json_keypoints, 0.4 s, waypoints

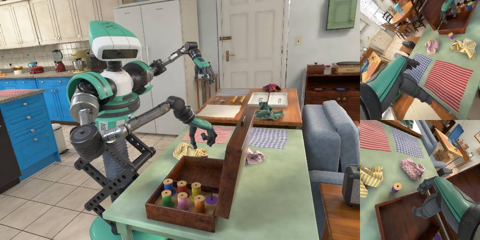R 529 -145 135, 0 -1 -100, 74 67 0, 48, tips 15 16 124, 24 78 125, 6 78 125, -10 41 66, -21 39 59. L 399 336 304, 0 0 -100, -82 57 0, 96, tips 15 12 123, 21 -106 124, 4 -106 125, -13 -107 122, -28 -104 102. Base. Camera 815 -1042 564, -37 87 -32, 93 36 -9
{"right": {"points": [528.6, -143.4, 255.4, 504.0, -167.2, 135.6, 554.2, -122.0, 135.3], "thumb": [15.0, 15.5, 124.1], "index": [23.9, 78.1, 125.3], "middle": [6.0, 78.0, 125.1], "ring": [-9.6, 40.5, 65.9], "little": [-21.5, 38.6, 59.5]}, "left": {"points": [398.8, 335.8, 424.3, 351.7, 368.9, 304.1, 446.7, 302.4, 304.5], "thumb": [15.1, 12.0, 123.1], "index": [21.1, -105.7, 124.2], "middle": [4.0, -106.2, 125.3], "ring": [-12.5, -106.9, 121.6], "little": [-28.1, -104.4, 102.2]}, "base": [0.0, 0.0, 0.000]}

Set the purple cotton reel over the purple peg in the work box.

{"right": {"points": [511.9, -73.2, 225.9, 485.7, -93.2, 105.7, 540.7, -54.4, 106.1], "thumb": [15.1, 15.3, 124.1], "index": [23.9, 77.8, 125.4], "middle": [6.0, 78.1, 125.1], "ring": [-9.7, 40.8, 65.9], "little": [-21.3, 38.6, 59.5]}, "left": {"points": [398.8, 336.0, 424.3, 351.7, 369.0, 304.0, 446.7, 302.5, 304.5]}, "base": [0.1, 0.0, 0.000]}
